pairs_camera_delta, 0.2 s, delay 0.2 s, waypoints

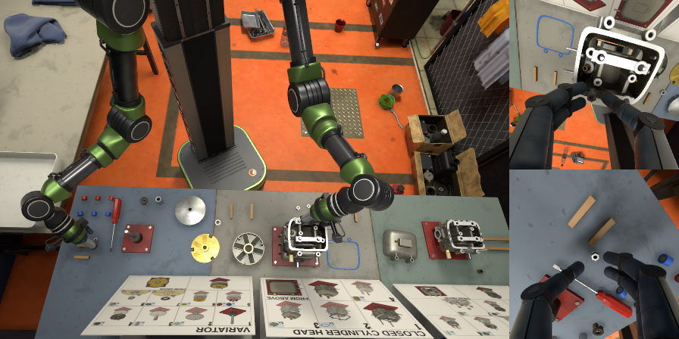R -563 236 997, -4 41 91, -74 -63 24, 25, tips 0 -22 145, 12 20 147, -12 20 147. L 183 150 850, -4 40 91, -99 10 -9, 20, tips 0 19 145, 12 -18 147, -12 -18 146. Base. Camera 1080, 4 -41 -91

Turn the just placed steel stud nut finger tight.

R: position x=+0 y=+0 z=+0 rotation rx=-0.2 ry=-0.1 rz=+0.1 grip=+1 thumb thumb_x=+0 thumb_y=+0 thumb_z=+1 index index_x=+0 index_y=+0 index_z=+0 middle middle_x=+0 middle_y=+0 middle_z=+0 | L: position x=+3 y=+1 z=+0 rotation rx=+2.1 ry=-18.2 rz=-41.4 grip=-1 thumb thumb_x=+0 thumb_y=+0 thumb_z=+0 index index_x=+0 index_y=+1 index_z=-1 middle middle_x=+0 middle_y=-1 middle_z=+1 | base forward=+0 left=-1 turn_left=+0.0
